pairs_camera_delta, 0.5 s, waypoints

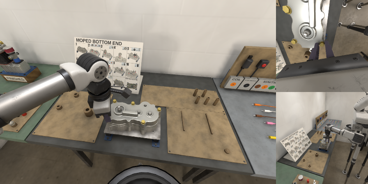R -118 94 492, 1 71 70, 18 69 -70, 21. Base. Camera 1388, 0 -70 -71

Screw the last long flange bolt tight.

position x=+0 y=+0 z=-1 rotation rx=+0.0 ry=-3.0 rz=-2.4 grip=-21
